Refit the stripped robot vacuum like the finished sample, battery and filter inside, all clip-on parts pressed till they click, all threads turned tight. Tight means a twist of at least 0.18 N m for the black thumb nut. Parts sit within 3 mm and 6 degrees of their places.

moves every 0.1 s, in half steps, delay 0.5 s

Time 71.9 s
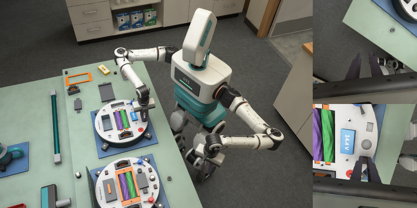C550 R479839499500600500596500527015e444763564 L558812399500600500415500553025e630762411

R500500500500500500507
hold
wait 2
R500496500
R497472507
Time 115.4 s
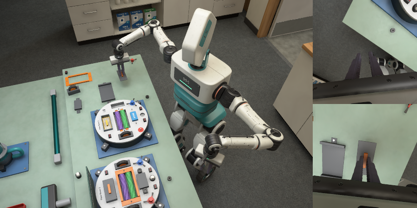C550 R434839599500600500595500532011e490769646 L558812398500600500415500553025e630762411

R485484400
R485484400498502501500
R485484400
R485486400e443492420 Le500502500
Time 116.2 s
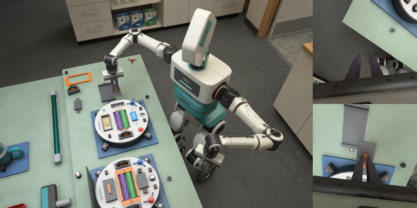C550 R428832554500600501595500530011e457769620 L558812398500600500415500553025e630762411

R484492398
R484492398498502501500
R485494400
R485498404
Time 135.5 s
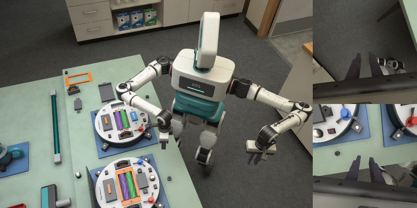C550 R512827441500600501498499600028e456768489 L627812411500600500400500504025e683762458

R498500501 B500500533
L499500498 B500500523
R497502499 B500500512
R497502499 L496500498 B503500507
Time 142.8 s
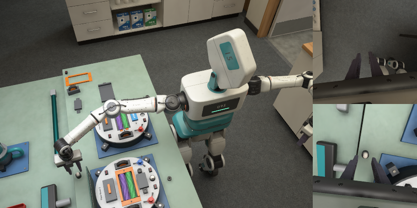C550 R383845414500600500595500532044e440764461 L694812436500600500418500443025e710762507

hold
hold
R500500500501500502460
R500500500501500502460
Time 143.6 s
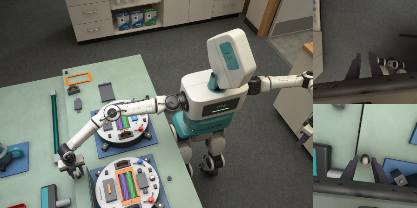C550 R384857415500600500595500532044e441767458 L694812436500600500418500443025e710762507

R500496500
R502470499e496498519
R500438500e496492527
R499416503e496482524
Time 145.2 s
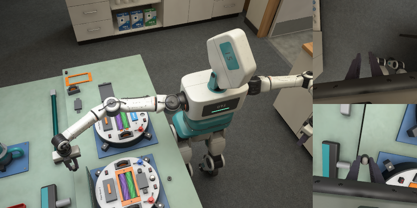C550 R384834415500600500595500532027e440762464 L694812436500600500418500443025e710762507

B470500500
B461500499
B454500499
B449500500
B444500500
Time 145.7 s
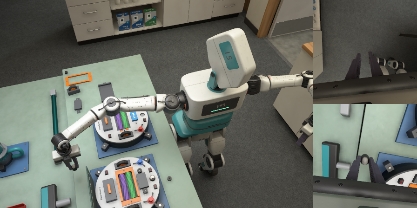C550 R383834417500600500595500532027e440762466 L693812438500600500418500443025e710762510

B439500500
B435500500
B433500500
B432500499
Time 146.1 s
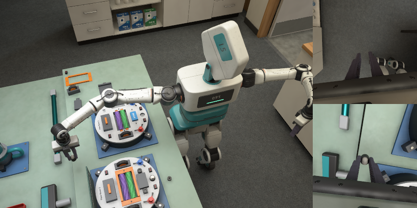C550 R377834436500600500595500532027e433762488 L688812457500600500418500443025e704762531

B432500499
B434500500
B436500500
R502500499 B439500500
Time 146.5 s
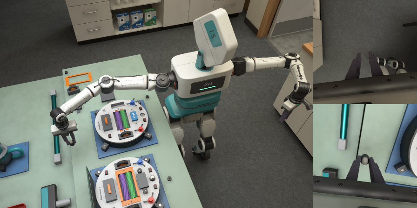C550 R370834463500600500595500532027e426762515 L680812484500600500418500443025e696762558

B444500499
B450500499
B456500500
B463500500
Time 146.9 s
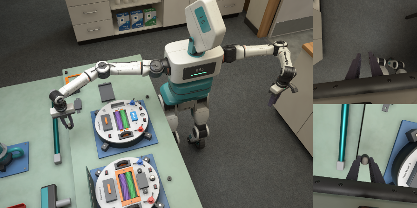C550 R362834492500600500595500531027e417762544 L672812513500600500418500443025e688762587

B471500500
B479500500
B488500500
B494500498
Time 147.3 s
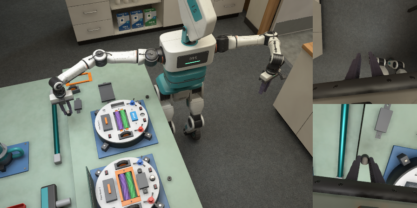C550 R355834516500600500595500531027e411762567 L665812536500600500418500443025e682762609

B489500487
B474501471
R495500508 B459502455
L496496505 B449502446
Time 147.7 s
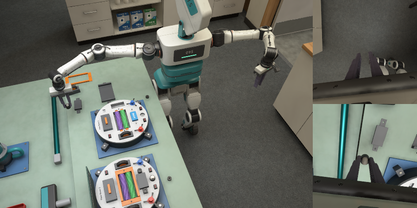C550 R352834527500600500595500531027e408762576 L662812547500600500418500443025e679762619

R499498506 B448502445
B454502451
B465502462
R501500494 B481501479
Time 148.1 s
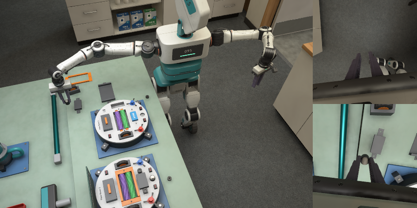C550 R347834540500600501596500527027e406762587 L658813546500600501415500447025e678762618

R502500492503500501500 L503502498
hold
hold
hold
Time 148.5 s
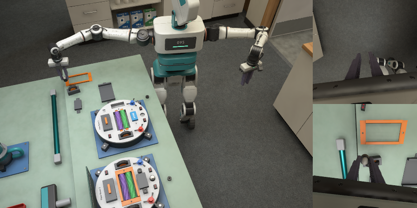C550 R333834600500600499600500510027e399762638 L639812551500600500407500463025e672762616

hold
hold
hold
R525498484500508500500
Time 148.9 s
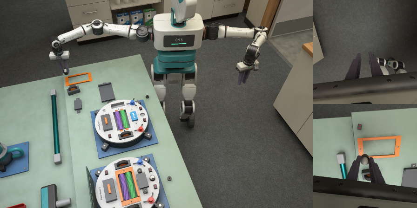C550 R332834606500600500600500508027e399762640 L638812551500600500406500465025e671762616

R552496463500514500500
R573492450500520500500
R583492444499524498500
R589494442499524498500
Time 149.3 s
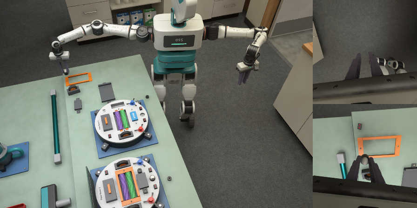C550 R332834606500600500600500507027e399762640 L638812551500600500406500465025e671762616

R589492439499526498500e504496514
R589492439499526498500
R588492440499526498500
R588494440499526498500
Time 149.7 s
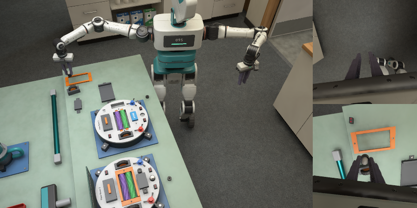C550 R342833599499600501600501498027e400759646 L638812551500600500406500465025e671762616

R589494439499524498500
R589494439501524497500
R588494440501526497500
R586494439500526500500
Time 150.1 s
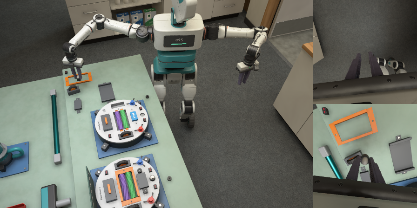C550 R362831586499600500598501479027e402756650 L638812551500600500406500465025e671762616

R588492440500526500500
R588492440499526498500
R588494440499526498500
R588494440500526500500
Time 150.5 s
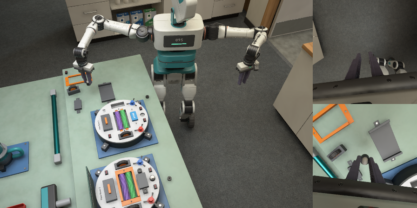C550 R384829571500600500591500458027e400758643 L638812551500600500406500465025e671762616

R586492439500526500500
R588492437499524498500
R588494440499524498500
R588494440500526500500e523532408
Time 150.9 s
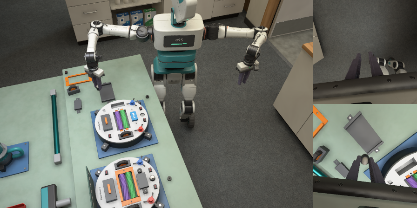C550 R403828558500600500581500441027e398764631 L638812551500600500406500465025e671762616

R586492439500526500500
R588492440500526500500
R588496440500526500500
R588498440497524499500e546502420
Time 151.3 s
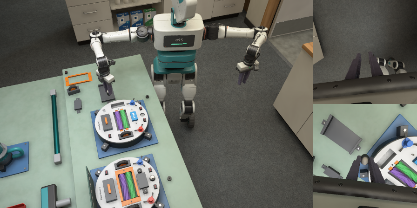C550 R423826545500600500568500427027e400773612 L638812551500600500406500465025e671762616

R588500440497524499500e547484426
R588504440500526500500e556484425
R588510440500524500500e560496432
R579518446497522499500
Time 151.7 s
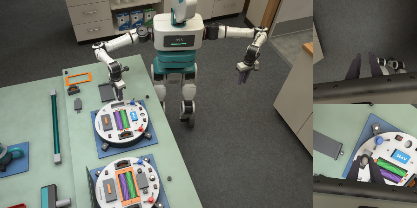C550 R443825531500600501552501415027e409779591 L638812551500600500406500465025e671762616

R567524453497520499500
R542530470499512498500
R516532487
R502522499
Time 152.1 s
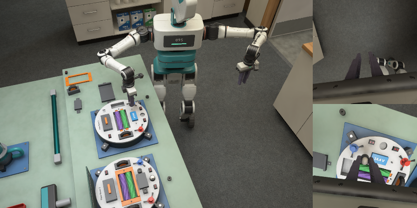C550 R462825518500600501535501406027e422777574 L638812551500600500406500465025e671762616

hold
hold
hold
R498506501500502500500
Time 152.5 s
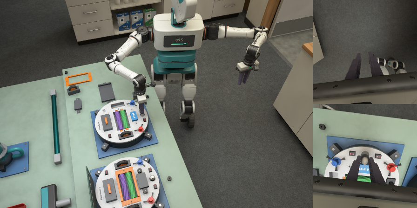C550 R474830510500600501524501403027e430778568 L638812551500600500406500465025e671762616

R499512503
R499516503
R499518503
R500516500
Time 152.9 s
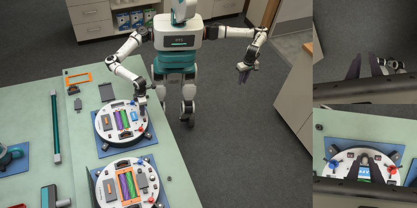C550 R475833510500600500524500403027e429780568 L638812551500600500406500465025e671762616

R500512500
R500512500
R500514500
R500510500
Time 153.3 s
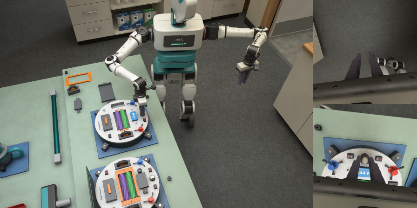C550 R475835510500600500523500403027e429781569 L638812551500600500406500465025e671762616

hold
hold
R500512500
R500520500
